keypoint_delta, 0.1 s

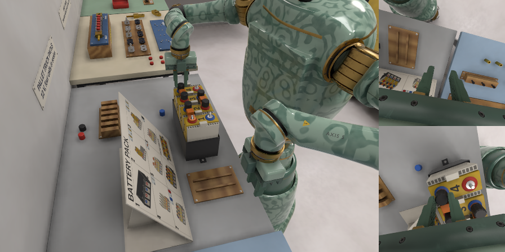R -28 571 862, 0 100 1, 99 0 12, 25. L 168 557 389, 0 100 0, 24 0 -97, 32. Base. Camera 772, 1 68 74, 100 -1 0

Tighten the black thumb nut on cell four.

R501499500523501507474501489 L500500500 B500500500
